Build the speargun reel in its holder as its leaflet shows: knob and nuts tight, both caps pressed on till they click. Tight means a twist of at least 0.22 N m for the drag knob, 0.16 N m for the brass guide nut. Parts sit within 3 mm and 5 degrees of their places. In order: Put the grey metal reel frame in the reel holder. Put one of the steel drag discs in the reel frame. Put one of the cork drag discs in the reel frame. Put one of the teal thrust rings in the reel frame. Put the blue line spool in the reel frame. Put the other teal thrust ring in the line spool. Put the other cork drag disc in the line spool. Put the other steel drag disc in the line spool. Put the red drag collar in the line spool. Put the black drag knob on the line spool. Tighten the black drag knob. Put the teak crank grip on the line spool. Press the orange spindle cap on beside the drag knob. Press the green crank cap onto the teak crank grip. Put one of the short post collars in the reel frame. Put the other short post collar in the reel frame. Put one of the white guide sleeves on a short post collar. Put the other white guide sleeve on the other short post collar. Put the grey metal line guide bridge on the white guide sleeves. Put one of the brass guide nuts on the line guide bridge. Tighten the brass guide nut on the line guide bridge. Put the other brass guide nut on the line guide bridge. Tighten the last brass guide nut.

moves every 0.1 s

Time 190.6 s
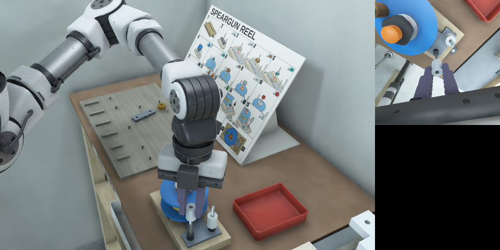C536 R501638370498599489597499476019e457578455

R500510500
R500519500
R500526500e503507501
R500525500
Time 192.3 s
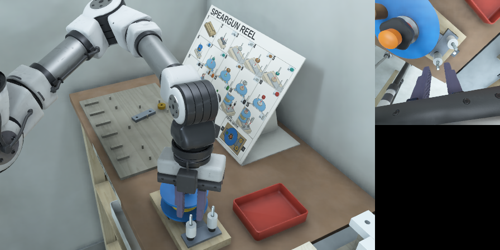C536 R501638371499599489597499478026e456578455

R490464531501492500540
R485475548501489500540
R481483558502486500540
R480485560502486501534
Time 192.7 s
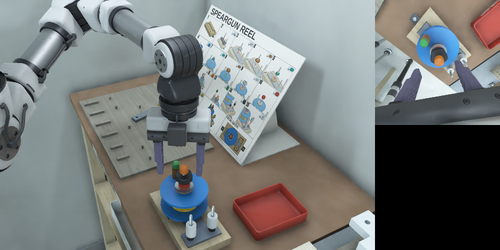C536 R495628390501600491600499493071e438574463

R481488561502485501500
R481493562502485501500
R480499562502485501500
R480504562502485500500
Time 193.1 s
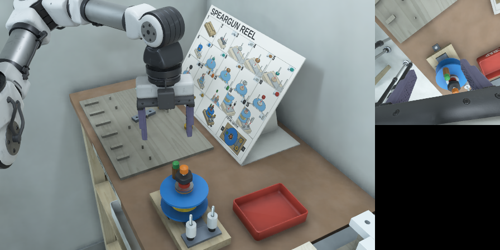C536 R488626415501600493599500514084e414576468

R480510561502485501500
R481514561502485501500
R481516560502485501500
R481517560502485501500
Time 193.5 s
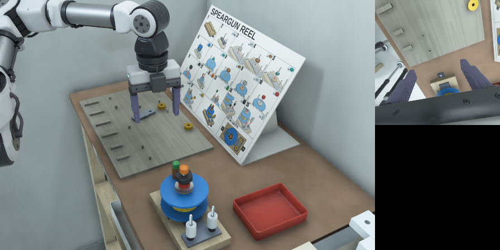C536 R481631440502600495594500535084e395582469

R480517560503486501500
R481517560503486501500
R481518560502485501500
R481518559502485501500
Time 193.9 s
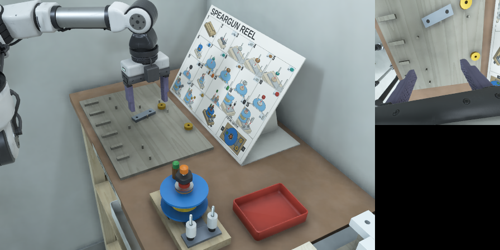C536 R473638465501600498585500553084e383587467

R482520558502486501500
R484521552502488501500
R489524535501492501500
R495523517501496501500
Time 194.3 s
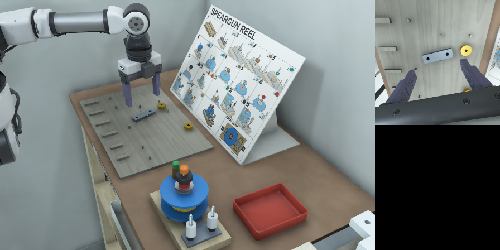C536 R468647482500600499576500565084e379591467

R499516505
hold
hold
hold
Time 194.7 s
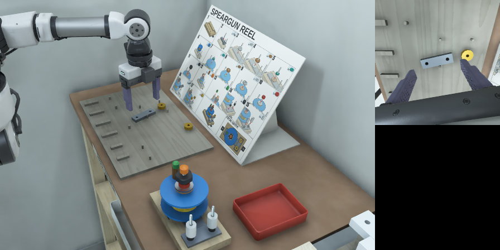C536 R468650483500600500576500565084e379593467

R500513500
R499525500501499500500
R499529499
R500522499
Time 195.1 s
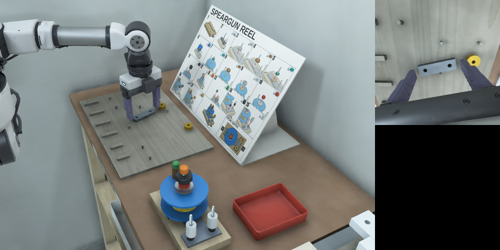C536 R468658483500600501575500566084e378596467

R500513499
R500505500
hold
R500499500500500500460
R500500500500500500460
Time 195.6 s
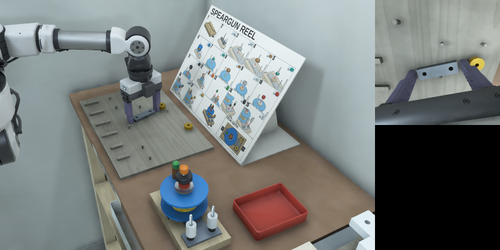C536 R468661483500600501575500566084e378598467

R500500500500500500460
hold
R500500500500500500460
R500500500500500500490
R500500500500500500490
R500500500500500500490
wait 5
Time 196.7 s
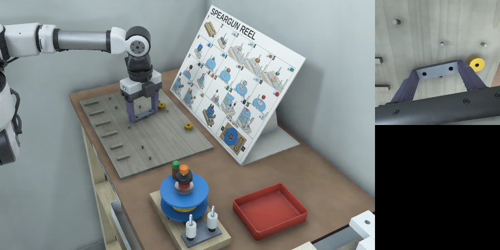C536 R468661483500600501575500566072e378598467

R500485500
R503472497
R512467485500501500500
R523474470500502500500
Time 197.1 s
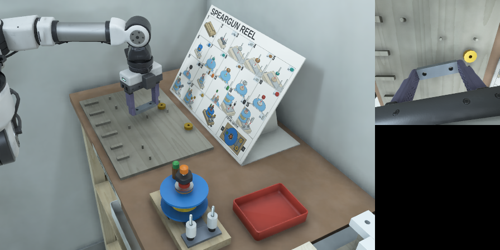C536 R469652481500600501575499566072e380593467

R533481458500503500500
R538486452500504500500
R540489449500504500500
R541489449499504500500
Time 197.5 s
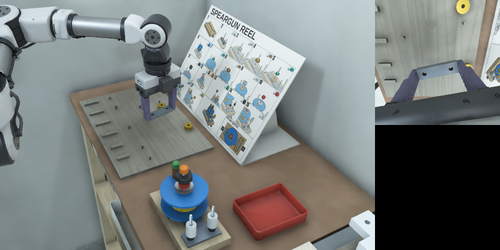C536 R483646462500600502579499562072e393588470

R541489449499503499500
R540489449500503499500
R540489449500504499500
R540489449500504500500
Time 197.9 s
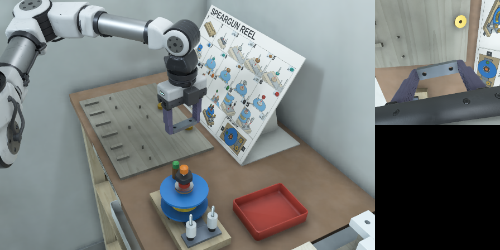C536 R499641441500600501581499558072e413584471

R541490449500504500500
R540489449500503500500
R540489449499503499500
R537489448500504499500
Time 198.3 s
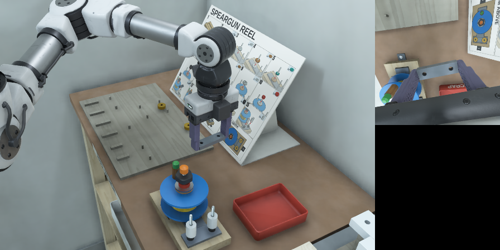C536 R515637420500600501584499554072e437580465

R528491444500504499500
R515492440500504500500
R495494440500504500500
R477496442500505499500
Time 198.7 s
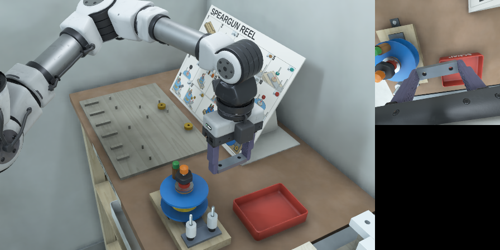C536 R521634396500600502587499549072e453576456

R466498447499504499500
R464500453499503500500e511503494
R473506467499502501500e513516498
R484513481e511519500
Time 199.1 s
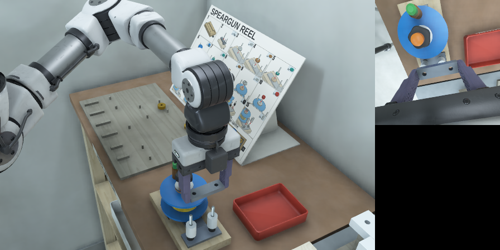C536 R508634379502600501589498545072e458577454

R493510493e506511500
R497504497500501500500
hold
hold
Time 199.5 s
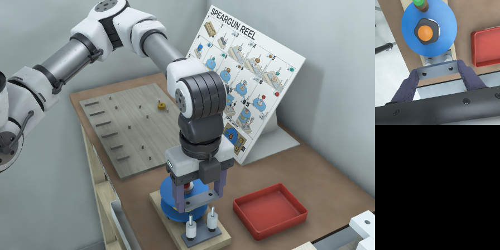C536 R505637376501600501590499544072e459579454

hold
R503506495
R505510491
R504512492
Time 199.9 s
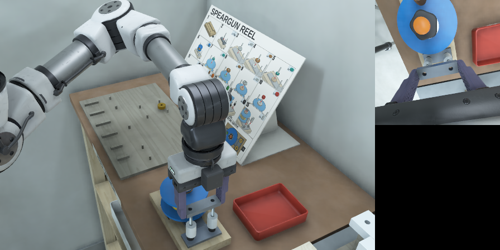C536 R507639373501600501590499544072e462580452

R501510497
hold
R500502500
hold
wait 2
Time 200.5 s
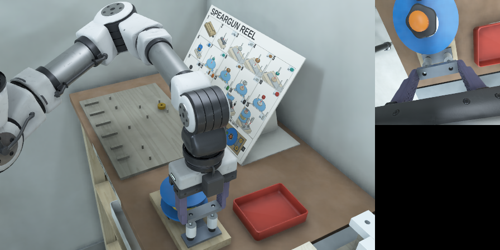C536 R507641373501600501590499544072e463581452

R500507500
R500513500
R500514500
R500510500500500500514
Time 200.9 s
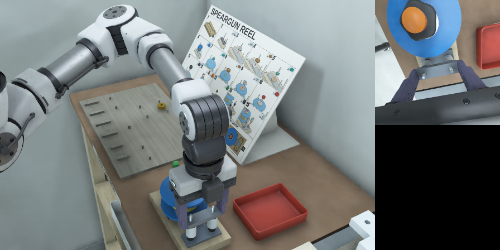C536 R507646373501600501590499544072e463583452

R500506500500500500507
R500502500
hold
hold
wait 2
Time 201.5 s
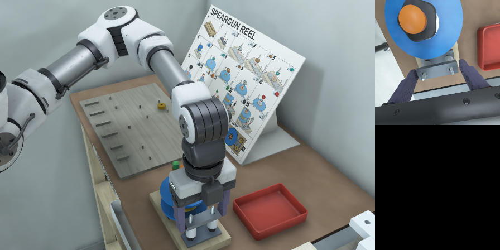C536 R507647373501600501590499544079e463583452

hold
R500486500
R499473502500500500460
R493469513500500500460
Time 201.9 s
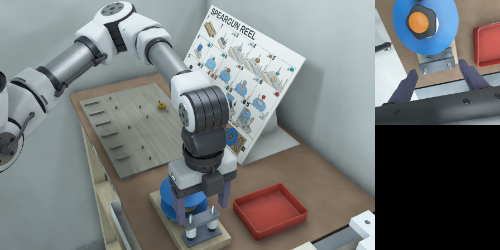C536 R507642373501600501590498544079e462581452

R486476526500500500460
R479486542
R474494552500500501461
R470499557
